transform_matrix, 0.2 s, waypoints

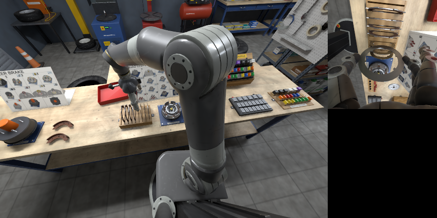R 469 307 212, 0 -10 -100, 99 16 -2, 113, tips 0 -71 176, 30 101 174, 0 65 178, -30 97 175. Camera 13 154 745, 58 -2 -82, -4 -100 0
matrix: -0.166 0.986 0.000 0.469 0.981 0.165 -0.098 0.307 -0.096 -0.017 -0.995 0.212; gripper: 0.113; thumb: 0.000 -0.071 0.176; index: 0.030 0.101 0.174; middle: 0.000 0.065 0.178; ring: -0.030 0.097 0.175

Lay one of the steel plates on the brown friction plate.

matrix: -0.183 0.982 -0.048 0.471 0.981 0.185 0.055 0.280 0.063 -0.037 -0.997 0.216; gripper: 0.099; thumb: 0.000 -0.065 0.177; index: 0.030 0.099 0.175; middle: 0.000 0.056 0.179; ring: -0.030 0.098 0.175
